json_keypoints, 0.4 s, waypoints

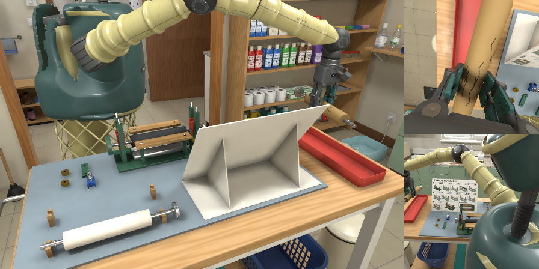R 957 -281 1053, -1 0 -100, -94 -33 1, 43. Base. Camera 597 -1308 1439, -8 88 -46, 100 9 0
{"arm": {"points": [958.5, -280.8, 1173.3, 986.6, -270.7, 1052.9, 927.6, -291.6, 1053.7]}, "base": [0.0, 0.0, 0.000]}

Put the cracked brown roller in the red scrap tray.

{"arm": {"points": [992.0, -309.6, 1099.3, 1014.4, -298.7, 979.2, 970.2, -322.4, 979.3]}, "base": [0.1, 0.0, 0.000]}
